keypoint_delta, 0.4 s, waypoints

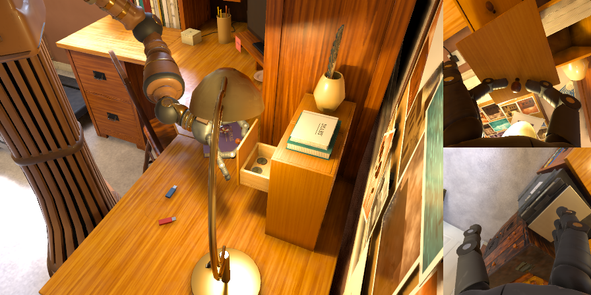R -693 462 160, 0 100 0, 94 0 33, 126, tips 0 -75 145, 23 74 147, 0 74 147, -23 74 147. L 37 563 645, 89 17 -43, 46 -49 74, 27, tips 0 22 128, 23 -98 133, 0 -22 131, -23 -98 133. Camera 816, -3 67 75, 100 4 0

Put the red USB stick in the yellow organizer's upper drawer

R500500500 L493500502502499504498503497t500502500i500495496m500500500r500495496
